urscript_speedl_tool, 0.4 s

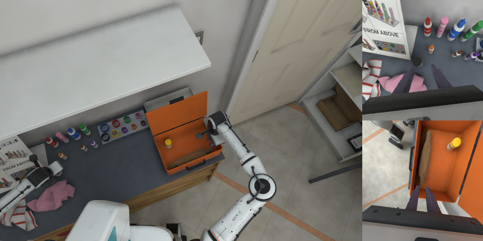R 141 1124 383, 0 100 0, -39 1 92, 21. L -624 1173 246, -25 93 28, 75 0 66, 59. Base. Camera 1281, 0 91 40, 100 1 0

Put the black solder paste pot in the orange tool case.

speedl(in_tool([0.000, 0.000, 0.000, 0.00, 0.00, 0.00]), a=5) # right
rq_move(213) # right
speedl(in_tool([0.024, -0.044, 0.038, 0.03, -0.01, -0.07]), a=5) # left
rq_move(138) # left
set_base([0.000, 0.000, 0.000])
